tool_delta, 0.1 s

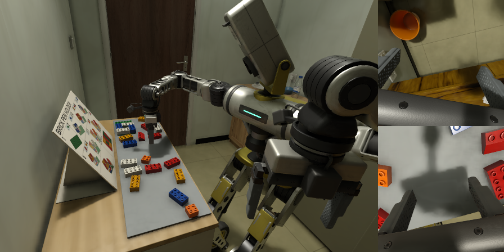R -149 458 813, 0 100 0, -25 0 97, 75. L 177 256 228, 0 100 0, 100 0 -10, 110. Base. Camera 1331, 3 43 90, 100 -6 0

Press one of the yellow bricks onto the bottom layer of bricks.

R482456499500500500500 L500500500 B500500500
